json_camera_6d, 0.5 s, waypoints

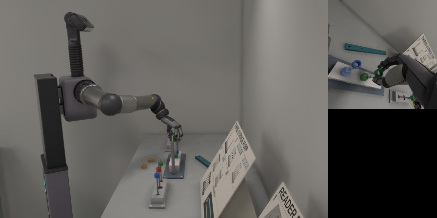R 50 141 1560, 3 98 21, 87 8 -48, 24, tips 13 21 105, 20 58 105, 5 57 105, -8 34 55. Base. Camera 604, -4 -98 -21
{"arm": {"position": [0.050, 0.141, 1.560], "rotation": [0.487, -0.200, 0.850, 0.873, 0.078, -0.481], "gripper": 0.024, "thumb": [0.013, 0.021, 0.105], "index": [0.020, 0.058, 0.105], "middle": [0.005, 0.057, 0.105], "ring": [-0.008, 0.034, 0.055]}, "base": [0.000, 0.000, 0.000]}

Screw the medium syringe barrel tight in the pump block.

{"arm": {"position": [0.048, 0.140, 1.559], "rotation": [-0.559, -0.155, 0.814, 0.828, -0.146, 0.541], "gripper": 0.023, "thumb": [0.013, 0.021, 0.105], "index": [0.020, 0.058, 0.105], "middle": [0.005, 0.057, 0.105], "ring": [-0.008, 0.034, 0.055]}, "base": [0.000, 0.000, 0.000]}
